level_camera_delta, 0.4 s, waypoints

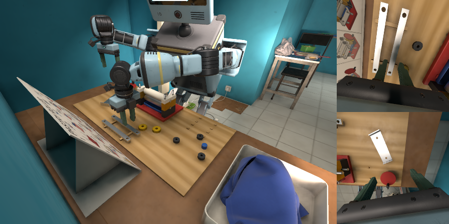R -317 289 892, 0 100 0, -90 0 43, 92. L -160 406 542, 0 100 0, 66 0 75, 30. Base. Camera 470, 1 55 83, 100 -2 0

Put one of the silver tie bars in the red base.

R500500500500500500500 L501533499499499501500 B500500500
